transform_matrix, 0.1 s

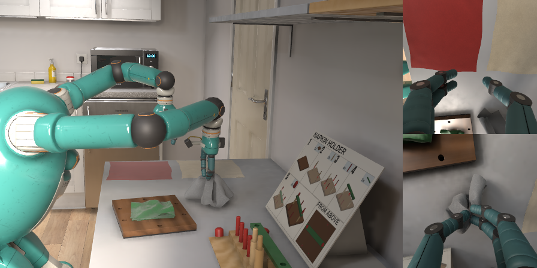R 603 -105 101, 1 21 -98, 1 98 21, 0, tips 0 -8 145, 12 9 145, -12 5 146. L 491 196 144, 0 1 -100, 100 -3 0, 46, tips 0 32 145, 12 -31 147, -12 -31 147. Base. Camera 310 -1509 559, 18 96 -22, 98 -18 3
right matrix: -1.000 0.007 0.008 0.603 0.008 0.978 0.207 -0.105 -0.007 0.207 -0.978 0.101; gripper: 0.000; thumb: 0.000 -0.008 0.145; index: 0.012 0.009 0.145; middle: -0.012 0.005 0.146
left matrix: 0.033 0.999 0.001 0.491 0.999 -0.033 0.007 0.196 0.007 0.001 -1.000 0.144; gripper: 0.046; thumb: 0.000 0.032 0.145; index: 0.012 -0.031 0.147; middle: -0.012 -0.031 0.147
base: 0.000 0.000 0.000

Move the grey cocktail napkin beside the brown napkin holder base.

right matrix: -1.000 0.003 0.006 0.604 0.004 0.972 0.235 -0.116 -0.006 0.235 -0.972 0.089; thumb: 0.000 0.006 0.138; index: 0.012 0.002 0.142; middle: -0.012 -0.006 0.141
left thumb: 0.000 0.032 0.146
